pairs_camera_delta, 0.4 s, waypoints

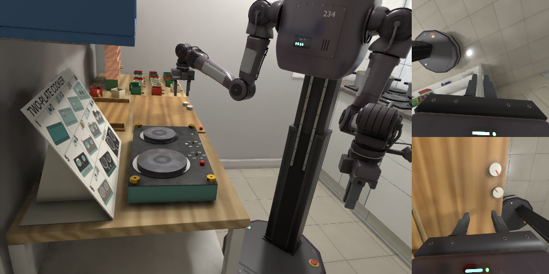R -123 -219 1462, -9 92 39, 96 -3 29, 50. L 349 156 707, -9 91 40, -28 36 -89, 15. Base. Camera 496, 10 -91 -40

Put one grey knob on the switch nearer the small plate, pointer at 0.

R: position x=+41 y=+15 z=+61 rotation rx=+0.1 ry=+3.3 rz=+1.3 | L: position x=+0 y=+0 z=+0 | base forward=+0 left=+0 turn_left=+0.0
